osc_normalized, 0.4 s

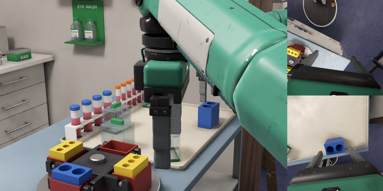R 354 -468 972, 0 0 -100, -34 -94 0, 86. L 379 327 1133, 0 0 -100, 0 100 0, 110. Base. Camera 306 843 1354, 20 -94 -28, -98 -20 -2

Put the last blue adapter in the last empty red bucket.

[-0.002, -0.005, -0.006, 0.000, 0.000, 0.000, -0.57, 0.001, -0.001, 0.000, 0.000, 0.000, 0.000, -1.00, 0.000, 0.000, 0.000]
